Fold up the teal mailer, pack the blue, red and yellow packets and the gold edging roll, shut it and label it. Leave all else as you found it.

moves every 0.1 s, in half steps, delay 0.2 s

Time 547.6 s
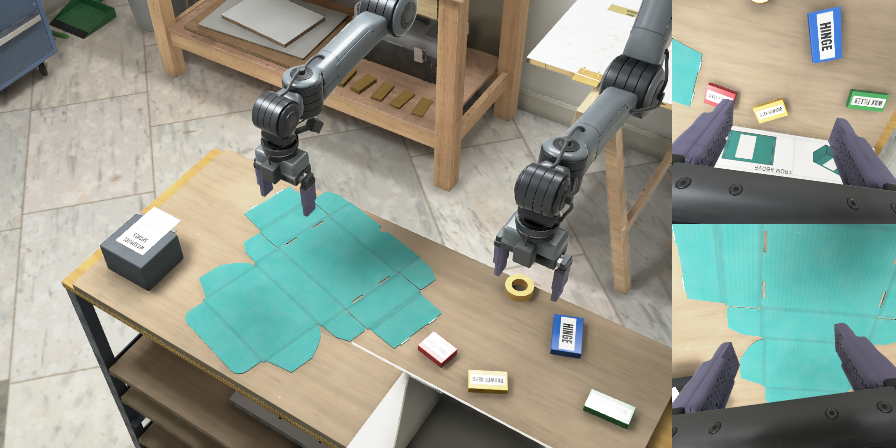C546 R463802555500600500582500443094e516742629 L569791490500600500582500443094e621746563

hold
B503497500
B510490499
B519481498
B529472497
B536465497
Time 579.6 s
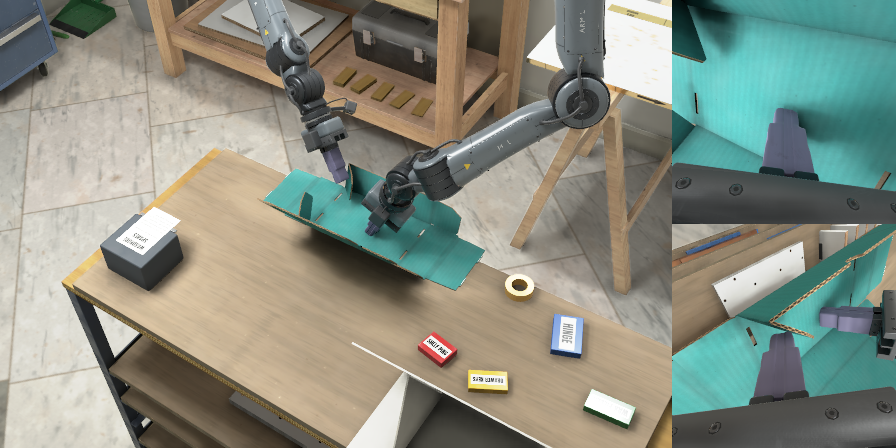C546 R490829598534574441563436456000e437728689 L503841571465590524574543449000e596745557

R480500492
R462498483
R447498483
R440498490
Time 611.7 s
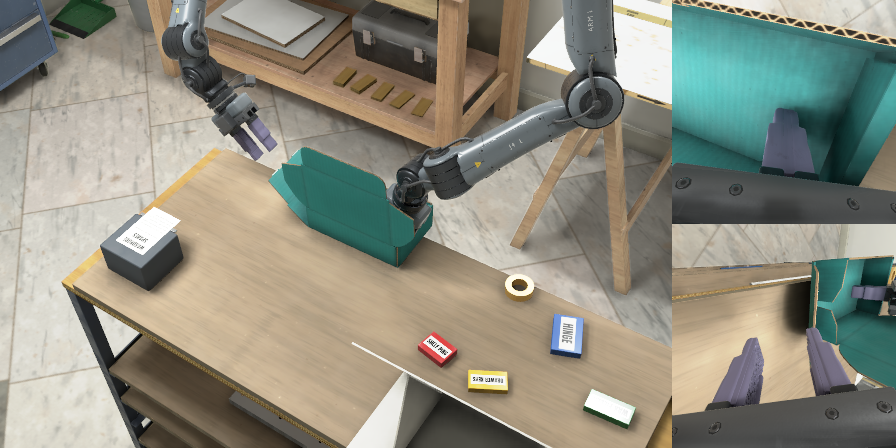C546 R447821612558571461566431473043e422712687 L513841565474595517579531447000e601743554

R533544478507510493500
R530538480505508494500
R516522492503506498500
R504506499
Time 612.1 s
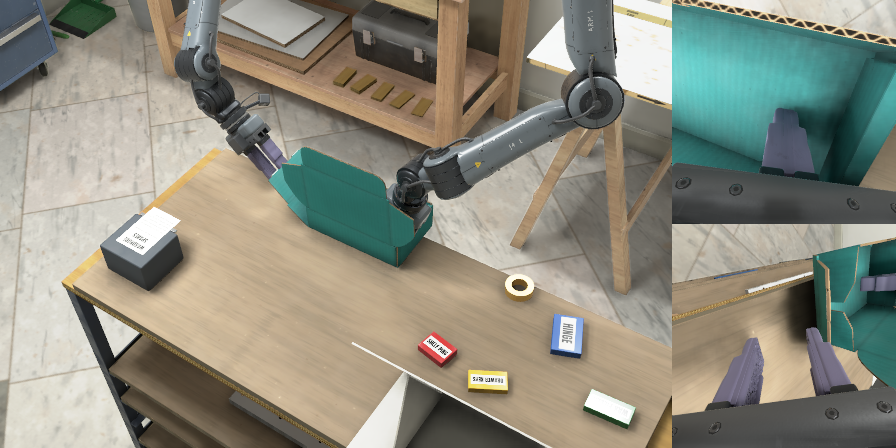C546 R454831607560569460559428463043e427721681 L513841565474595517579531447000e601743554

hold
R497498499500500500500
R499496498500500500508
R512484492
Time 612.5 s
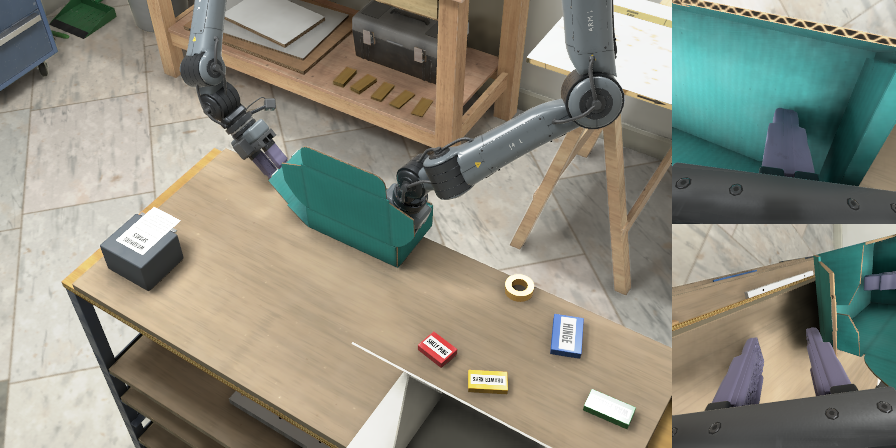C546 R456833607559569459558428461043e429724679 L513841565474595517579531447000e601743554

R526472485501500502500
R533464478502502503500
R541462475502502503500
R544466472503500505500
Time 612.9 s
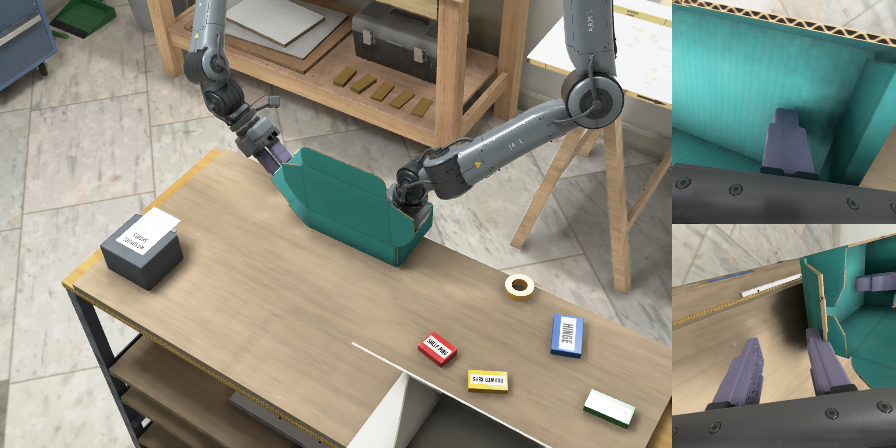C546 R459828604559570459558429461050e428723681 L513841565474595517579531447000e601743554

R545470470504500507500
R543478471504500507500e498502489
R541484472504500507500
R538492474504500507500
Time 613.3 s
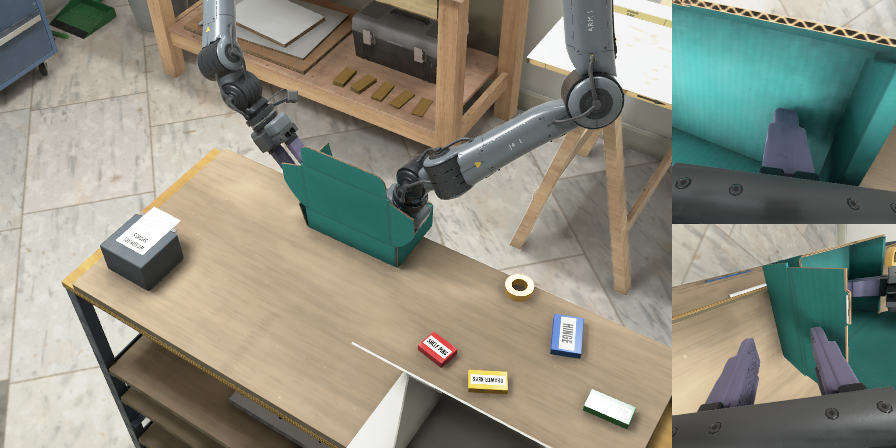C546 R469821598555574461561432458051e428722683 L513841565474595517579531447000e601743554

R536500475503500505500
R533508478503500505500
R530514480503500505500
R526520482504498507500
